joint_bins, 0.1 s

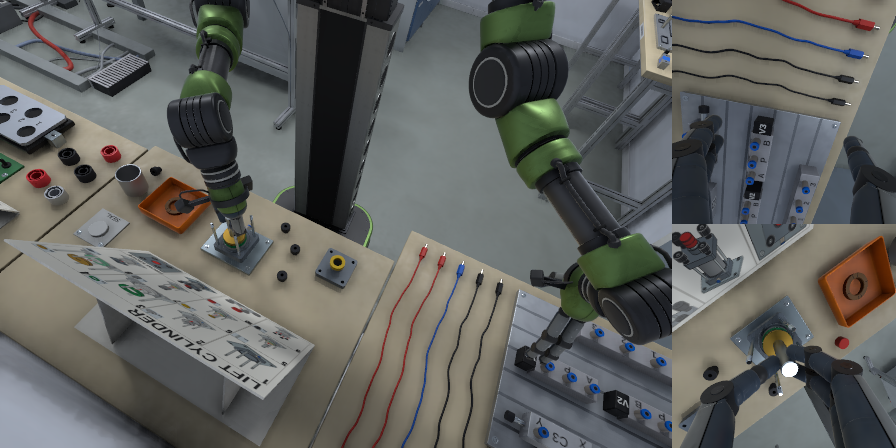R joints -25 6 87 15 -69 148, 475 -21 115, -12 -16 -98, -57 -80 20, 6, tips 0 -12 145, 12 11 146, -12 12 147. L joints 41 32 51 -27 -113 -45, 442 594 139, 0 0 -100, -100 0 0, 126, tips 0 75 145, 12 -74 147, -12 -74 147. Torso joints 845. Base. Camera 807 267 726, -56 -12 -82, -35 93 10

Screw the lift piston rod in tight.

128 128 128 127 128 131 0 128 128 128 128 128 128 128 128 128 128 128 128 128 128 128 255 128 128 128 128 128 128 128 128 128 128 128 128 128
